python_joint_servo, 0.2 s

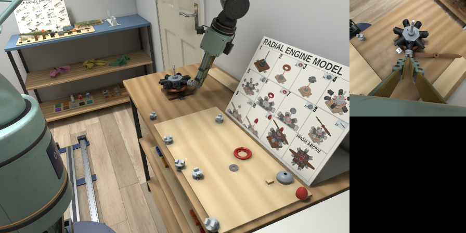R joints -5 50 103 -152 -46 32, 719 176 871, -27 32 -91, 76 65 0, 10. Torso joints 165. Camera 292 -753 1353, 26 80 -53, 93 -36 -9
arm.servo_j([-0.088, 0.874, 1.790, -2.648, -0.801, 0.554])
arm.gripper.move(0.010)
torso.move(0.165)

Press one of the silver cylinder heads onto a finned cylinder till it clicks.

arm.servo_j([-0.062, 0.831, 1.834, -2.616, -0.742, 0.540])
arm.gripper.move(0.036)
